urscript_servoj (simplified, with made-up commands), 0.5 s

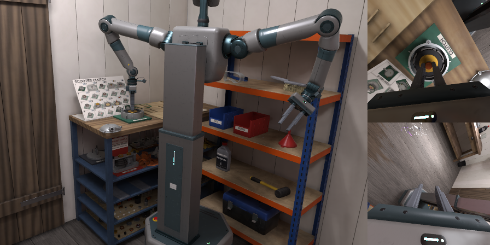R joints 11 112 -77 124 -71 62 -34, 16 -529 1045, -64 30 -71, -31 74 60, 42. L joints 49 115 -120 131 -136 31 -5, 73 564 940, 0 0 -100, -67 -74 0, 23. Torso joints 893. Base. Camera -1505 -943 1470, 80 54 -28, 57 -82 4
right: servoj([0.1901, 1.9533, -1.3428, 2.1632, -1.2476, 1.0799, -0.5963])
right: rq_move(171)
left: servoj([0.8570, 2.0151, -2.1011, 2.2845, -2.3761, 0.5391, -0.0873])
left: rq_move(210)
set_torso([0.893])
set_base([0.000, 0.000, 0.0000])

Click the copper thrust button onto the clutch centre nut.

right: rq_move(170)
left: servoj([0.8562, 2.0152, -2.0986, 2.2862, -2.3746, 0.5408, -0.0874])
left: rq_move(180)
set_base([0.000, 0.000, -0.0004])
